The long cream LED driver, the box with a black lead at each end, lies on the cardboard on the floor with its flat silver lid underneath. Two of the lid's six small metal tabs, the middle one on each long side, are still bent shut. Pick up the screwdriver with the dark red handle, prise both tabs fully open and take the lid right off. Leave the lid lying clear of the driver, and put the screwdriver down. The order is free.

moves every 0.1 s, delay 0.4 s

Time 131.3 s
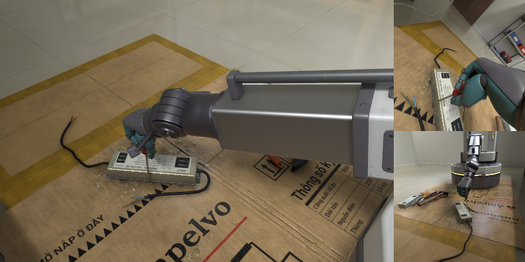C543 R463629381495599513432487573007t509516625i520539608m505537603r492527584l483529564e508575345

R500502500
R501503500
R500503499501496501500
R500504498501492502500
R500506498501489503500
R501507498501487503500
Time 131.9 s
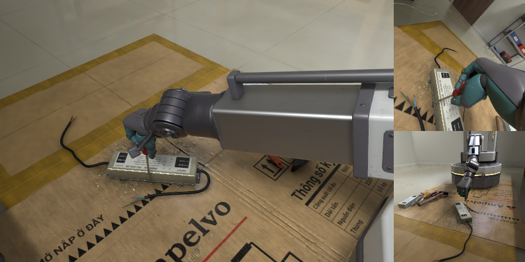C543 R463629381495599513432487572007t508516625i520539608m505537603r492527584l483529564e508575345

R501507498501487503500t507527496m500496498
R500507498501488503500t510527496m500494496
R500506499t511527496m501492495
R500506500500497502500m501491493
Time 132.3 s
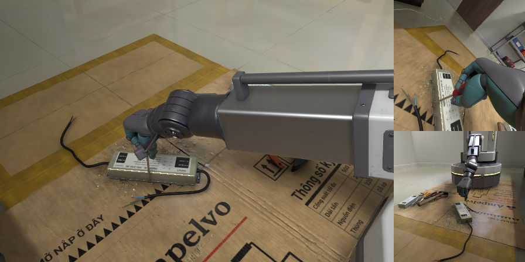C543 R463629380491599514425484564006t508516625i520538608m505537602r492527584l483529564e512576347

Rm501490492
Rt506528495m501490489
R499506499499502501500
R499503500498510498500
